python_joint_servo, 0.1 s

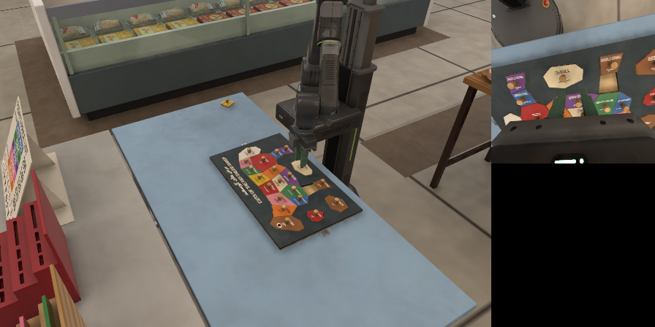R joints -57 35 102 0 43 63, 340 314 73, 0 0 -100, 10 99 0, 28. Torso joints 430. Base. Camera 1014 1163 945, -36 -68 -64, -88 48 -1
arm.servo_j([-0.997, 0.603, 1.781, -0.001, 0.753, 1.099])
arm.gripper.move(0.028)
torso.move(0.430)
base.move(0.000, 0.000, 0.000)

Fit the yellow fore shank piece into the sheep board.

arm.servo_j([-0.910, 0.551, 1.879, -0.001, 0.708, 0.943])
